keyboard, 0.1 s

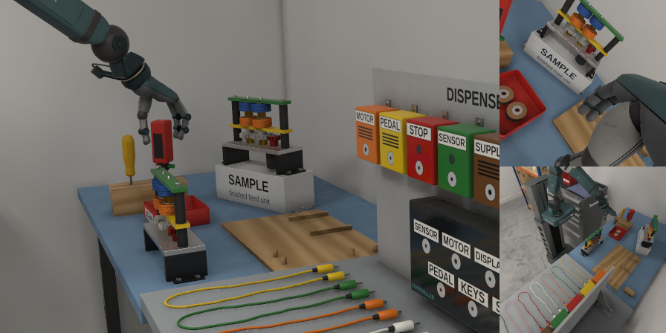R -205 268 1696, -1 100 3, 80 -1 60, 62, tips 15 8 124, 21 85 125, 4 85 125. Base. Camera 1320, -1 20 98, 100 6 0

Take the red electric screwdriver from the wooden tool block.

> a3 r3 w23 q2
